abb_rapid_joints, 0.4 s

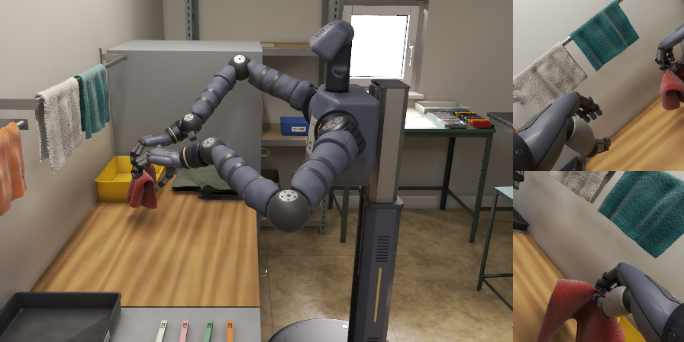R joints 114 28 -135 98 12 -29 114, 674 -79 187, 42 19 -89, 82 35 46, 3, tips 15 45 121, 20 63 126, 3 63 126, -13 58 123, -28 57 109. L joints 58 59 -57 123 24 -53 58, 597 191 242, 55 -14 -83, -80 20 -56, 44, tips 15 -17 124, 21 -76 125, 4 -77 126, -13 -77 122, -28 -79 109. Torso joints 670. Base. Camera 330 1514 731, -2 -94 -33, -100 2 1
T_ROB_R: MoveAbsJ [114.0,28.4,-134.8,98.1,12.2,-28.7,114.1], vmax, fine, tool0;
T_ROB_R: g_MoveTo 2.7;
T_ROB_R: Set_thumb [15.2,45.1,120.7];
T_ROB_R: Set_index [20.1,62.9,125.9];
T_ROB_R: Set_middle [3.2,62.5,125.9];
T_ROB_R: Set_ring [-12.8,57.9,122.7];
T_ROB_R: Set_little [-27.7,57.3,109.4];
T_ROB_L: MoveAbsJ [58.3,59.0,-57.3,122.6,24.1,-53.3,57.7], vmax, fine, tool0;
T_ROB_L: g_MoveTo 44.0;
T_ROB_L: Set_thumb [15.0,-17.4,124.4];
T_ROB_L: Set_index [21.1,-76.2,125.4];
T_ROB_L: Set_middle [3.7,-76.7,125.5];
T_ROB_L: Set_ring [-12.6,-77.0,121.6];
T_ROB_L: Set_little [-27.9,-78.8,109.3];
Set_torso [669.7];
Set_base [0.0,0.0,0.0];

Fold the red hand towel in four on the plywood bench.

T_ROB_R: MoveAbsJ [114.5,27.0,-135.1,96.9,19.0,-32.3,111.6], vmax, fine, tool0;
T_ROB_R: g_MoveTo 0.0;
T_ROB_R: Set_thumb [19.1,68.4,108.5];
T_ROB_R: Set_index [20.1,42.8,118.0];
T_ROB_R: Set_middle [4.1,51.0,120.6];
T_ROB_R: Set_ring [-12.3,56.0,121.2];
T_ROB_R: Set_little [-27.8,57.7,109.4];
T_ROB_L: MoveAbsJ [58.3,59.1,-57.3,122.6,24.2,-53.3,57.7], vmax, fine, tool0;
T_ROB_L: g_MoveTo 43.8;
T_ROB_L: Set_thumb [15.5,-17.9,124.4];
T_ROB_L: Set_index [21.1,-76.3,125.4];
T_ROB_L: Set_middle [3.7,-76.8,125.5];
T_ROB_L: Set_ring [-12.5,-76.6,121.6];
T_ROB_L: Set_little [-27.9,-79.0,109.3];
